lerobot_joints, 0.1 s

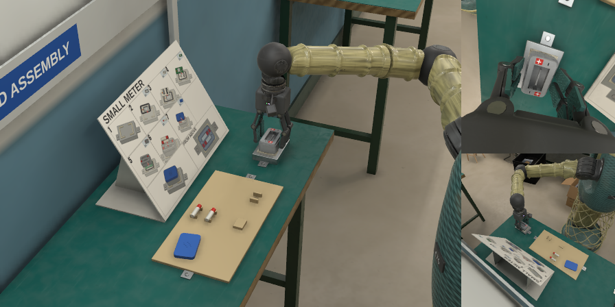R joints 141 105 47 121 83 102 -46, 474 -606 854, 1 0 -100, 91 -41 0, 60. Torso joints 544. Camera 613 988 1936, -1 -81 -58, -100 3 -1
{"j1.pos": 141.0, "j2.pos": 105.5, "j3.pos": 47.2, "j4.pos": 121.1, "j5.pos": 83.1, "j6.pos": 101.9, "j7.pos": -45.8, "grip.pos": 54, "t1.pos": 544.1}

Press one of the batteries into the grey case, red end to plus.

{"j1.pos": 141.0, "j2.pos": 105.5, "j3.pos": 47.2, "j4.pos": 121.1, "j5.pos": 83.1, "j6.pos": 101.9, "j7.pos": -45.9, "grip.pos": 54, "t1.pos": 544.1}
